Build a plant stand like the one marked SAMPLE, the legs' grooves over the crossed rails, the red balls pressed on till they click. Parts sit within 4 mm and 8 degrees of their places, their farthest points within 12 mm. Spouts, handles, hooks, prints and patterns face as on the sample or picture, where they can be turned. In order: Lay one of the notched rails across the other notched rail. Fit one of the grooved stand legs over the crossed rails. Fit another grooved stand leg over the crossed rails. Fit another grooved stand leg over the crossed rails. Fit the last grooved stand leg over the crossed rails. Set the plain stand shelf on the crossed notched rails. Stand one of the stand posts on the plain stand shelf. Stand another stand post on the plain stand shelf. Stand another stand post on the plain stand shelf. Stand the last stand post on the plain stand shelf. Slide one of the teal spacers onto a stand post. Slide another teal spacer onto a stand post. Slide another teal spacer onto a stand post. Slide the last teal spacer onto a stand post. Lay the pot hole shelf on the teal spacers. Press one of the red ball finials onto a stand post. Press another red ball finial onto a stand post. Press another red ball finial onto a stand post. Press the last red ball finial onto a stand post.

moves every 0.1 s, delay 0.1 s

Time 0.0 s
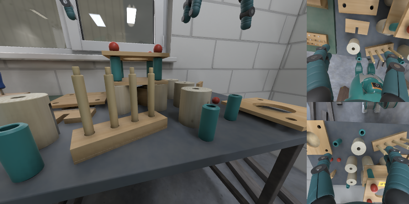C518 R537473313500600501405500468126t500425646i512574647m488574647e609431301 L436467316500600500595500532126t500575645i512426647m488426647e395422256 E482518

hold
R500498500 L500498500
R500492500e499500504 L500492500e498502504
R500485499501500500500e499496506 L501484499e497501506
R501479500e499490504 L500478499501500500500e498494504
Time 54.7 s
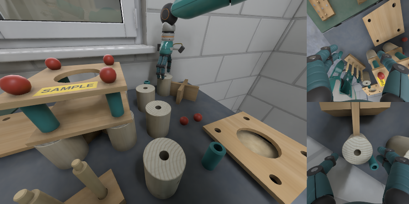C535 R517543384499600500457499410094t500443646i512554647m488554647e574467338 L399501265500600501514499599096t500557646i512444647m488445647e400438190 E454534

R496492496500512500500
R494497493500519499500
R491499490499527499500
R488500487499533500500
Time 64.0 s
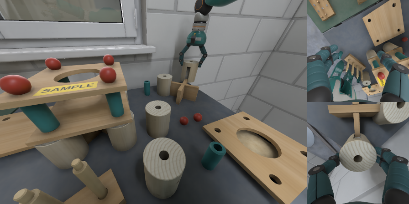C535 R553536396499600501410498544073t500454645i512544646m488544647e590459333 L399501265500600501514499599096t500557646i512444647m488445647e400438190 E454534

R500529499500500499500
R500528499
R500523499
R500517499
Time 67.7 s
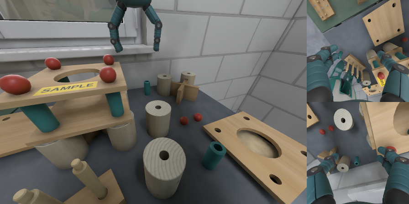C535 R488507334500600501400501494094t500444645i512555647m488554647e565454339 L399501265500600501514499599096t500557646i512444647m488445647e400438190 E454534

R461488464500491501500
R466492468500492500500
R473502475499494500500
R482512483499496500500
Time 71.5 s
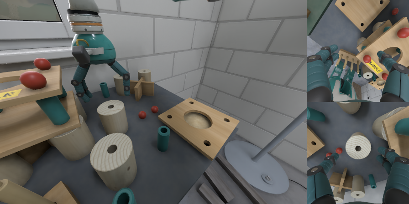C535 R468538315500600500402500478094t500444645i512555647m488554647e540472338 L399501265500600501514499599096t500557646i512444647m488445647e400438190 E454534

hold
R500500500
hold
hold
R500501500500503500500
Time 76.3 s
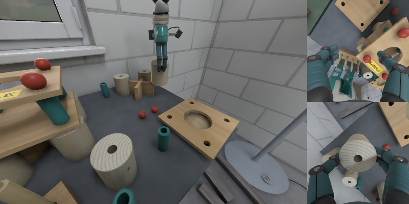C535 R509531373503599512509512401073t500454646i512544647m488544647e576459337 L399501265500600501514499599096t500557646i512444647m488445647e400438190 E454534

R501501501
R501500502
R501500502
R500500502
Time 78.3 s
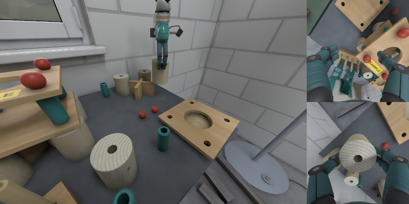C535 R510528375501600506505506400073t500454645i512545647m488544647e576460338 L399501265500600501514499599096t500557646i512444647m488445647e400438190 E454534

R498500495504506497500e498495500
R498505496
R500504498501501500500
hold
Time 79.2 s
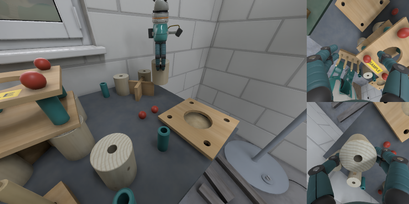C535 R509529373504599511498511401073t500454645i512545647m488544647e575458338 L399501265500600501514499599096t500557646i512444647m488445647e400438190 E454534

R500506500
R500504500500500501500
R500502501
R501500502
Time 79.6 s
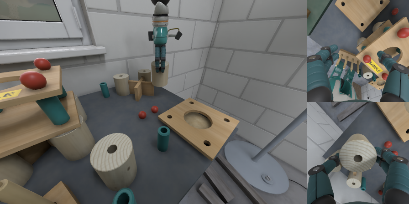C535 R509532373503599512498512401073t500454645i512545647m488544647e576459338 L399501265500600501514499599096t500557646i512444647m488445647e400438190 E454534

R501499502
R501500502
R500501503498500501500
R500502505496500501500
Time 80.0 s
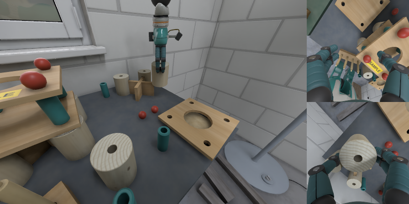C535 R510532374503599511498511401073t500454645i512545646m488544647e575459338 L399501265500600501514499599096t500557646i512444647m488445647e400438190 E454534

R500504505494500501500
R500505504494500501500
R500504502
hold
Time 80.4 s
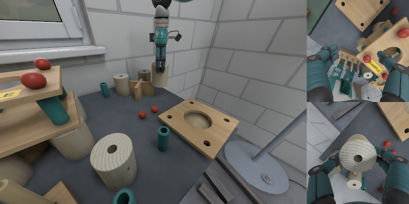C535 R510533376501600503498503400073t500454645i512545647m488544647e574461338 L399501265500600501514499599096t500557646i512444647m488445647e400438190 E454534

R500501500
R500501500
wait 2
R500507501498500500500
R500514502
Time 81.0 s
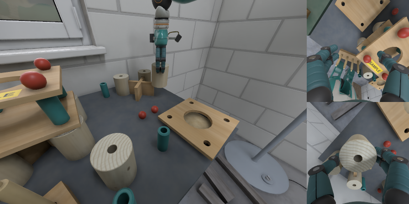C535 R510534376501600503498503400073t500454645i512545647m488544647e574461338 L399501265500600501514499599096t500557646i512444647m488445647e400438190 E454534

R499522502498499500500
R499527502
R499530501499499500500
R499530501
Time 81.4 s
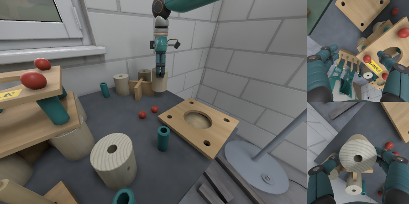C535 R510542377501600500499500400073t500454645i512545646m488544647e572465339 L399501265500600501514499599096t500557646i512444647m488445647e400438190 E454534

R499525501
R500518500
R499510500
hold
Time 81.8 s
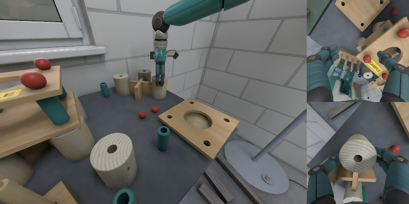C535 R510551377501600500500500400073t500454645i512545647m488544647e570470339 L399501265500600501514499599096t500557646i512444647m488445647e400438190 E454534

hold
hold
Rt500539490m500466493
hold
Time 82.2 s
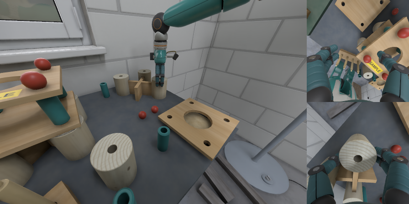C535 R509552377501600500499500400073t500454645i512544646m488544647e570471339 L399501265500600501514499599096t500557646i512444647m488445647e400438190 E454534

hold
R500502499t500521498i500483499m500483499
R500500500t500501500i500500501m500500501
R500499500t500499500i500502500m500502500
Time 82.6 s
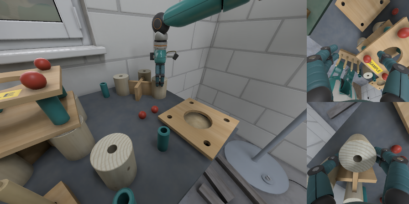C535 R509552377501600500499500400074t500452645i512544646m488544647e570471339 L399501265500600501514499599096t500557646i512444647m488445647e400438190 E454534

Rt500498500i500503500m500503500
Rt500498500i500504500m500504500
R500499500t500494500i500507500m500508500
R500494500t500492500i500508500m500508500
R500487500t500495501
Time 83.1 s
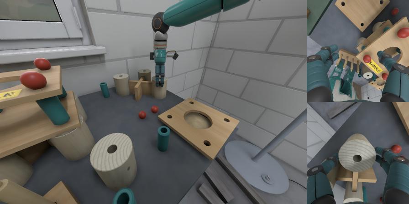C535 R509551377501600500499500400084t500448645i512549647m488549647e570470339 L399501265500600501514499599096t500557646i512444647m488445647e400438190 E454534

R500479500e504487500
R500474499t500501500e504484500
R499477496500499500500
R498484491500498500500
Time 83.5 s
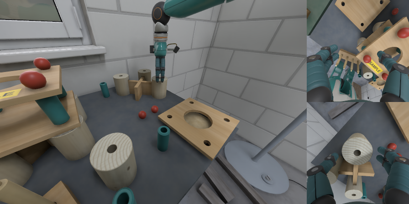C535 R509543377501600500499500400094t500443646i512555647m488554647e571465339 L399501265500600501514500599096t500557646i512444647m488445647e400438190 E454534

R495493480499495500500
R492496469500492500500
R489498458500490500500
R488499450500488500500
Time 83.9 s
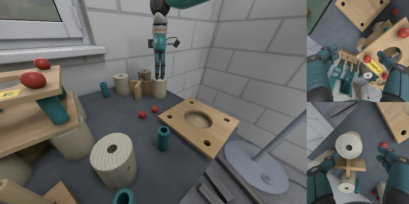C535 R507538369501600500506500400093t500444645i512555647m488555647e574463338 L399501265500600501514499599096t500557646i512444647m488445647e400438190 E454534

R487499446499487500500
R486499444499487500500
R486498444499487500500e492498501
R485498444500487500500
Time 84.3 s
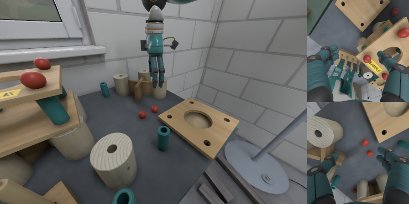C535 R502538346501600500525500403093t500444645i512555647m488555647e575462338 L399501265500600501514499599096t500557646i512444647m488445647e400438190 E454534

R485498444500487500500
R486500444499486500500
R486498445499486500500
R486498445499487500500
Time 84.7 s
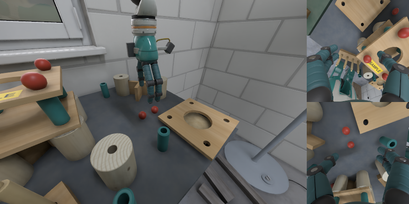C535 R496537321500600501544500410094t500444645i512555647m488555647e567464339 L399502265500600500514500599096t500557646i512444647m488445647e400438190 E454534

R486498445499487500500
R486498447500487501500e460508500
R488499454500489500500
R491499463500492500500
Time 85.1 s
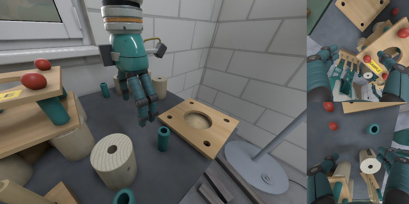C535 R490536298500600500561501421094t500444645i512555647m488555647e552468340 L399501265500600501514499599096t500557646i512444647m488445647e400438190 E454534

R493498474499494500500
R496500483499496500500
R498500492
R500500498500499500500
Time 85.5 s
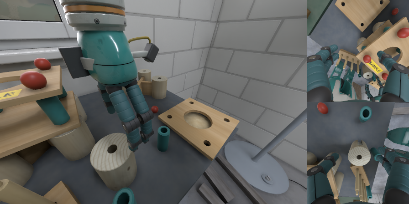C535 R487536285500600500568500427094t500444645i512555647m488555647e541470338 L399501265500600501514499599096t500557646i512444647m488445647e400438190 E454534

hold
hold
R500500500
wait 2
R499501499500504500500
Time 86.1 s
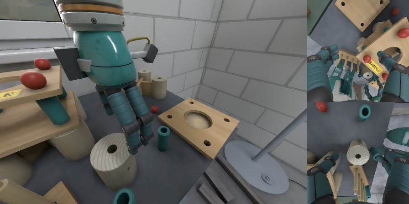C535 R487535285500600500569500428094t500444645i512555647m488555647e540470338 L399501265500600501514499599096t500557646i512444647m488445647e400438190 E454534

R498502498500510500500
R496503497500517500500
R495505496500523500500
R493506494500531500500
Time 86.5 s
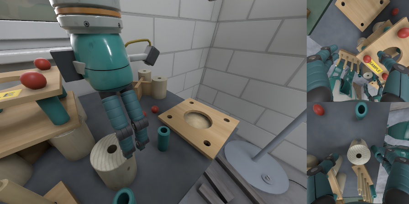C535 R486536284500600500558500419094t500444645i512555647m488555647e539471337 L399501265500600501514499599096t500557646i512444647m488445647e400438190 E454534

R492507493500536500500
R493507493500535500500
R494507494500532500500
R495507496500525500500
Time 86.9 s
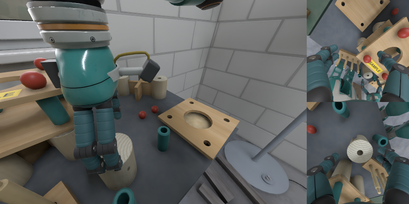C535 R484539281500600500513500401094t500444645i512555647m488555647e535476336 L399501265500600501514499599096t500557646i512444647m488445647e400438190 E454534

R496509497500518500500
R498516498500509500500
R499524499500503501500t500505500i500496500m500497500
R500523500t500512500i500488500m500489500
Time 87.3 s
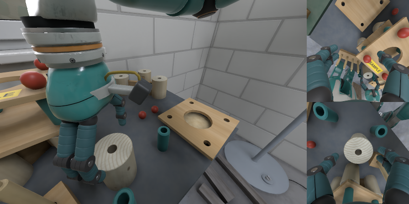C535 R482544280500600500485500401094t500444645i512555647m488555647e533481334 L399501265500600501514499599096t500557646i512444647m488445647e400438190 E454534

R501517500500500500500t500512500m500489500
R501509500i500489500m500489500
R500503500t500500501i500496500m500496500
Rt500518499i500484499m500484499
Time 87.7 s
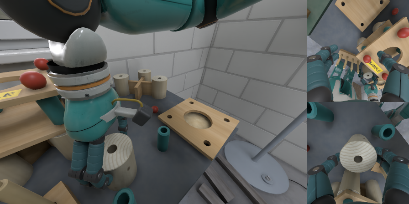C535 R482551279500600500484500401077t500453645i512546647m488547647e534485334 L399501265500600501514499599096t500557646i512444647m488445647e400438190 E454534

Rt500535494i500472496m500472496
Rt500540490i500468494m500468494
R500500501t500541489i500464492m500464492
R500495501t500543487
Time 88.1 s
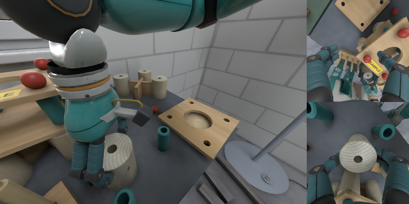C535 R482551280500600500484500401074t500454646i512544647m488545647e534485334 L399501265500600501514499599096t500557646i512444647m488445647e400438190 E454534

R500490503500499500500
R498487512500496500500
R498487522500493499500
R497485534499490498500t500541488
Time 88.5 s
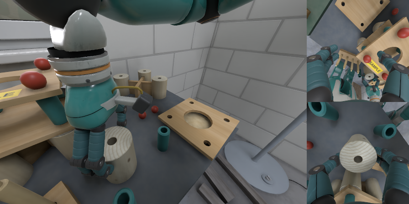C535 R482548283500600500488500401073t500454645i512544647m488545646e535483335 L399501265500600501514499599096t500557646i512444647m488445647e400438190 E454534

R497483544499487498500
R496482551500485498500
R497482552500484498500
R496481553499484498500
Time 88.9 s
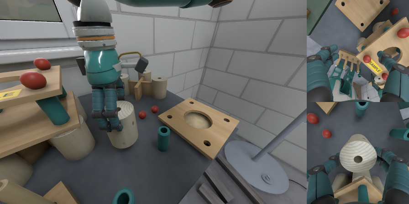C535 R480541302504600499508499400073t500454645i512544647m488545646e543474338 L399501265500600501514499599096t500557646i512444647m488445647e400438190 E454534

R496480555499483498500t500540489i500466493m500465493
R496481555499483498500
R496481555499483498500e501485501
R496481553499483497500
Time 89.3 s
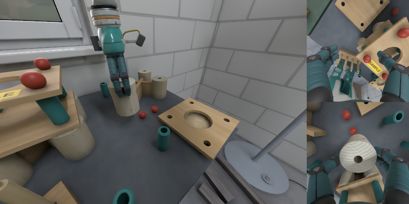C535 R478533326507600499532496405073t500454645i512544647m488545647e548468339 L399501265500600501514499599096t500557646i512444647m488445647e400438190 E454534

R496481553499483498500
R497483546499485498500
R498487540499488498500
R498495529499491499500
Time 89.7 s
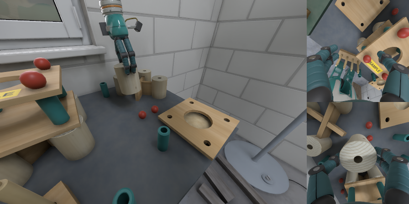C535 R477525348511599498552493415073t500454645i512544647m488545647e545463339 L399501265500600501514499599096t500557646i512444647m488445647e400438190 E454534

R498503519500493500500
R499509510
R499511503
R500507500
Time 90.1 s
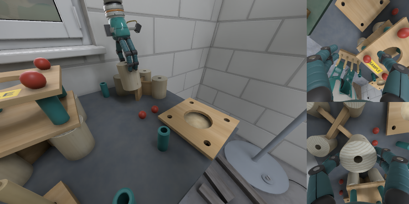C535 R476527355512599498559492420073t500454645i512544647m488545647e542464339 L399501265500600501514499599096t500557646i512444647m488445647e400438190 E454534

hold
hold
R500499500
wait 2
R500503500499500499500
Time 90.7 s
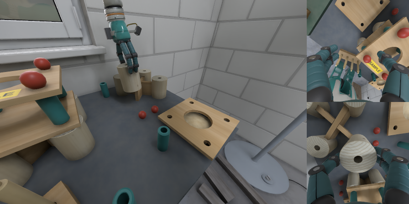C535 R476529355512599499559492419073t500454645i512544647m488545647e542465339 L399501265500600501514499599096t500557646i512444647m488445647e400438190 E454534

R500507500
R501507500500499499500
R501504501
R501501500500500500500
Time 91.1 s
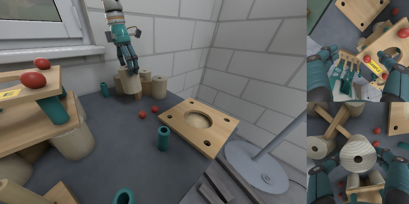C535 R476531356513599498559491420073t500454645i512544647m488545647e541466338 L399501265500600501514499599096t500557646i512444647m488445647e400438190 E454534

R501500499
R502500499
R502500500
R504501499500500502500
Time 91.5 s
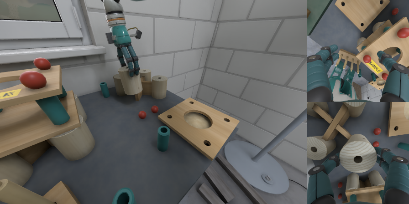C535 R477532356513599499559491420073t500454645i512544647m488545647e542467338 L399501265500600501514499599096t500557646i512444647m488445647e400438190 E454534

R505502499500500505500
R506504499501500506500
R505505500501500506500
R503504500
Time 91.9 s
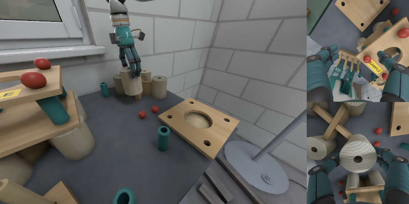C535 R478533355507600500560496420073t500454645i512544647m488545647e547467339 L399501265500600501514499599096t500557646i512444647m488445647e400438190 E454534

hold
hold
hold
hold
R501506500500500501500
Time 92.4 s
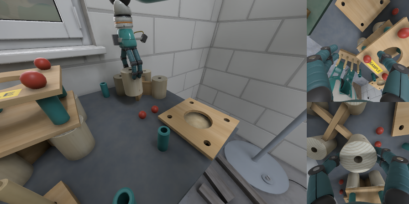C535 R479534355504600500560498420073t500454645i512544647m488545647e550467340 L399501265500600501514499599096t500557646i512444647m488445647e400438190 E454534

R502513500500500502500e505503500
R503522500e504507500
R503527501499500501500e502511499
R502531501e500514499
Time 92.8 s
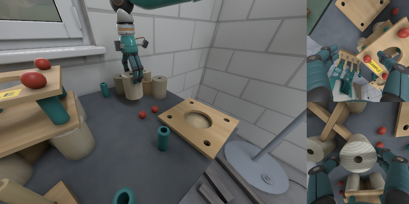C535 R479540355501600500560500420073t500454645i512544647m488545647e551468340 L399501265500600501514499599096t500557646i512444647m488445647e400438191 E454534

R501529501t500539490m500466493e498513498
R501526500500499500500
R501518500
R501511500
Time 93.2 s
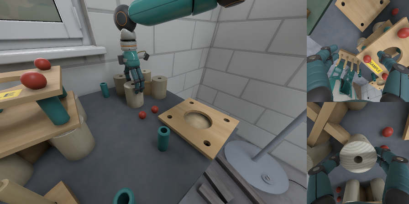C535 R480551355501600500561500421073t500454645i512544646m488545646e551474339 L399501265500600501514499599096t500557646i512444647m488445647e400438190 E454534

hold
hold
hold
hold
R500502500 L497499500500497500500t500508500i500492500m500492500
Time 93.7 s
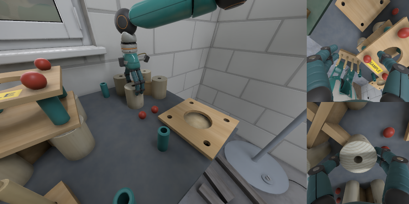C535 R480552355501600500561500421073t500454645i512544646m488545646e551475339 L399501265500600501514499599096t500557646i512444647m488445647e400438191 E454534

Rt500530495i500475497m500474497 L493499500499493500500t500516500i500484500m500483500
R500501500t500510500i500491500m500491500 L486499499498487499500t500516500i500484500m500483500
Rt500499500i500501500m500501500 L482499499497482499500
Rt500498500i500502500m500502500 L477498498496477500500i500496500
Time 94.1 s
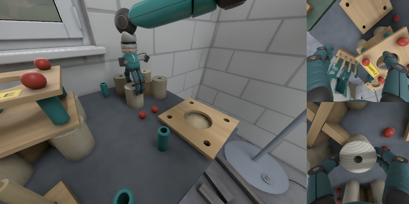C535 R480552355501600500561500421075t500453645i512545647m488546647e550475339 L395501265501600499500501600126t500573646i512428647m488427647e400438191 E454534

Rt500498500i500503500m500503500 L474498497495474500500
Rt500497500i500504500m500504500 L475498497496476500500
R500499499t500491500i500509500m500509500 L479499498497480501500
R500493499t500493500m500507500 L485499498497485501500
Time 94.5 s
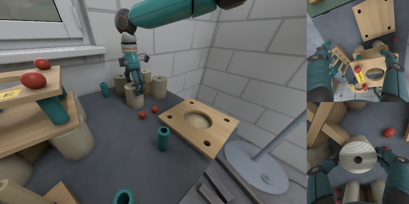C535 R480552355501600500561500421082t500449645i512548647m488549647e551475339 L384500263503600493465508593126t500575646i512426647m488426647e401439195 E454534

R500486500i500505500m500504500 L491500499498491500500
R500476501t500499500 L496500500499495500500
R500468500t500499500i500502500m500502500
R499462498t500490500i500510500m500510500
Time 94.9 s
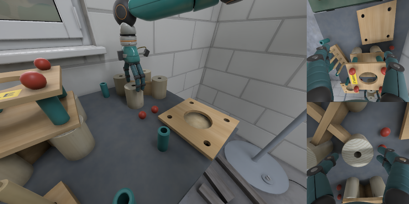C535 R480544355501600500561500421094t500444645i512555647m488555647e552472339 L381500263503600491454510588126t500575646i512426647m488426647e401439197 E454534

R497459494500501500500t500482500i500518500m500518500
R491459485499503500500t500486501i500516500m500516500
R485461475499505500500e490481500
R478469463499508499500t500497500i500503500
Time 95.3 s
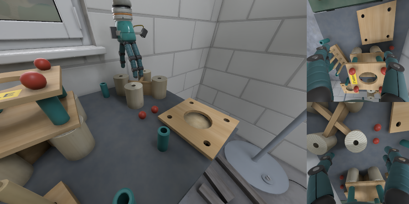C535 R477527351500600500558500419126t500427646i512573647m488573647e552465340 L381500263503600491454510588126t500575646i512426647m488426647e401439197 E454534

R474479455498509499500
R471485451498510500500
R471486451498510500500t500499500
R472486451498510499500
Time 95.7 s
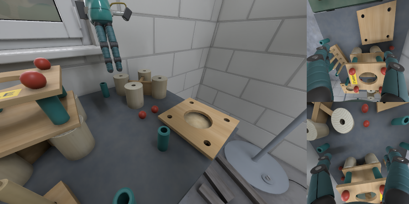C535 R466517331500600498547498412126t500425646i512574647m488574647e543461339 L381500263503600491454510588126t500575646i512426647m488426647e401439197 E454534

R472487452498510499500e466493490
R471487451498510499500
R472486451498510499500
R472487452498510500500
